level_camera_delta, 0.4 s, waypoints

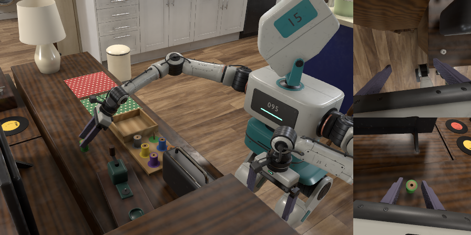R -376 857 1098, -62 76 -19, -29 0 96, 56. L 308 787 700, 0 100 0, -61 0 79, 128. Base. Camera 1659, 2 55 83, 100 -3 0

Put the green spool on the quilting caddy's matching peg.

R500521500500499499500 L500500500
